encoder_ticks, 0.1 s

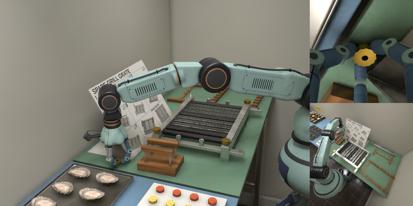R joints -15 60 35 -6 76 118, 649 169 17, 0 -6 -100, -20 -98 6, 23, tips 0 -16 146, 20 11 146, -19 9 146. Torso joints 230. Base. Camera 328 1188 664, 16 -91 -38, -99 -15 -4
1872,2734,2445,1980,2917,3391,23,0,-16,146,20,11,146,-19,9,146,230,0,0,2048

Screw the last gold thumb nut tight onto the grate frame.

1872,2729,2444,1980,2923,3391,9,0,-10,143,8,5,141,-6,4,141,230,0,0,2048
